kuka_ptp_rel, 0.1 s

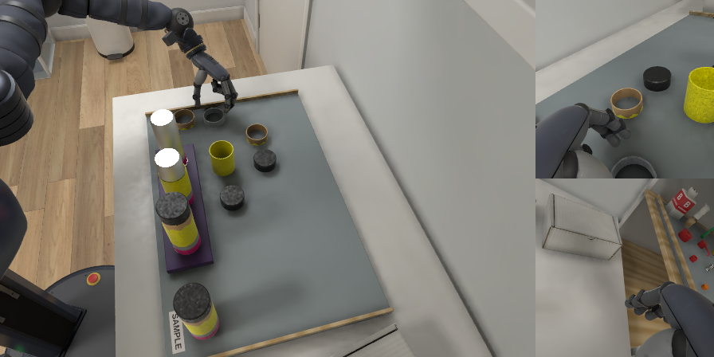R joints 90 57 -68 130 69 -95 68, 465 -197 253, 0 0 -100, 100 0 0, 96, tips 15 -12 123, 21 106 124, 4 106 125, -13 107 122, -28 104 102. L joints 81 112 -106 86 146 -53 -46, 311 584 69, 0 -47 -88, -100 0 0, 68, tips 15 -5 125, 24 -88 126, 6 -88 125, -10 -40 66, -21 -39 59. Torso joints 624. Base. Camera 604 -95 772, -11 56 -83, 98 22 2

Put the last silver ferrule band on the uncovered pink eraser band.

R: PTP_REL {A1 0.01, A2 -0.09, A3 -0.03, A4 -0.05, A5 -0.03, A6 -0.04, A7 0.02}
L: PTP_REL {A1 0.05, A2 -0.10, A3 -0.11, A4 -0.19, A5 0.09, A6 -0.05, A7 -0.11}
L: GRIP(68.6)
